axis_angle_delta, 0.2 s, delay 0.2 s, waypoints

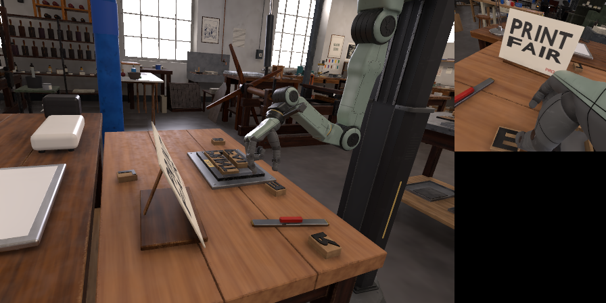R 509 155 77, -7 40 -92, 99 11 -3, 35, tips 19 19 148, 19 93 150, 8 52 89, -13 48 80. Base. Camera 859 877 403, -28 -90 -34, -96 27 8

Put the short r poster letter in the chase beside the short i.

position: -1.4 9.7 0.0; rotation: 0.96 -0.26 0.12 0.4; gripper: 3.5; thumb: 0.0 0.1 0.0; index: 0.0 0.0 0.0; middle: 0.0 0.0 0.0; ring: 0.0 0.0 -0.1
base: -0.1 0.0 0.0
